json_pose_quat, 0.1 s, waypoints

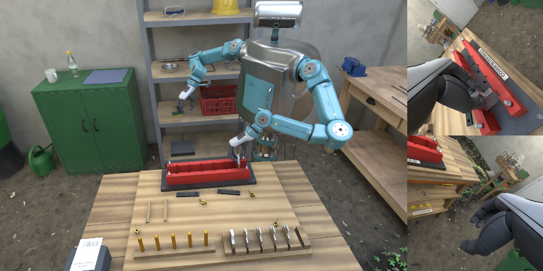R 403 -257 1025, 0 1 -100, 100 0 0, 40, tips 15 19 124, 21 74 126, 4 74 125. L 420 183 974, 0 6 -100, -85 52 3, 5, tips 15 -35 124, 22 -55 126, 4 -56 126. Base. Camera 1068 847 1716, -48 -68 -56, -81 59 -3
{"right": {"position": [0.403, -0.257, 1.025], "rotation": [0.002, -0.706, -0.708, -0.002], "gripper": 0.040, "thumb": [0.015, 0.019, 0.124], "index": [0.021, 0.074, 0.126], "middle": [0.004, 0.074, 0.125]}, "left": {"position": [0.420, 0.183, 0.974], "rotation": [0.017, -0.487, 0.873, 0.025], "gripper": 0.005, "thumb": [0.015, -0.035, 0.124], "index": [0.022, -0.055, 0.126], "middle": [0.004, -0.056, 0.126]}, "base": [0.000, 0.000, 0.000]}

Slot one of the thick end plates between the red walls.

{"right": {"thumb": [0.014, 0.020, 0.124], "index": [0.021, 0.074, 0.125]}, "left": {"position": [0.420, 0.184, 0.950], "rotation": [0.017, -0.485, 0.874, 0.025], "gripper": 0.000, "thumb": [0.017, -0.049, 0.119], "index": [0.021, -0.046, 0.122], "middle": [0.004, -0.051, 0.124]}}
